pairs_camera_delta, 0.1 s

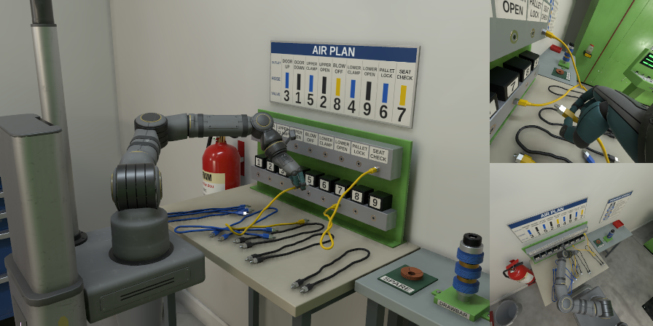R 157 75 1338, 36 87 34, 30 24 -92, 1, tips 15 29 90, 16 48 91, 5 37 53. Base. Camera 1426, 0 -96 -28

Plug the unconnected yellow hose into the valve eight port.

position x=+46 y=+15 z=-7 rotation rx=-9.4 ry=-8.6 rz=-8.0 grip=-1 thumb thumb_x=+4 thumb_y=+23 thumb_z=-16 index index_x=+5 index_y=-21 index_z=-16 middle middle_x=+0 middle_y=+0 middle_z=+0 | base forward=+0 left=+0 turn_left=+0.0
